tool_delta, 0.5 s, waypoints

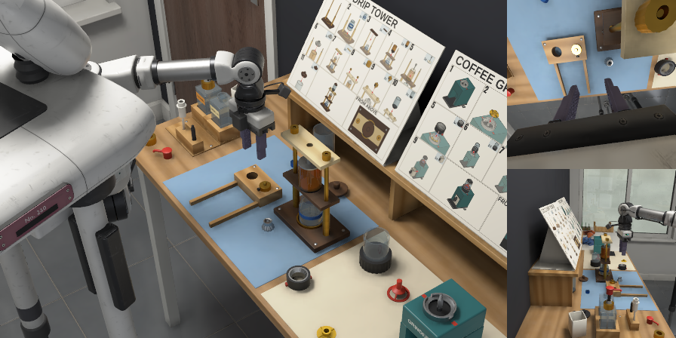R -59 1130 1488, 0 100 -1, 62 -1 -78, 44. Camera 1329, -3 62 78, 100 5 0

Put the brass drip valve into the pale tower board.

R547465601501500476500
